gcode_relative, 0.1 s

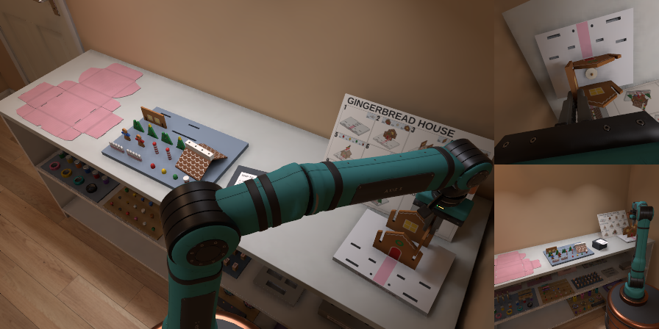R 408 -539 149, 0 0 -100, 41 91 0, 5. Camera -227 -277 959, 66 21 -72, 25 -97 -5

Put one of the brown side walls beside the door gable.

G91 G1 X0.0 Y-0.1 Z-6.2 A0.0 B0.0 C0.0 S0.1
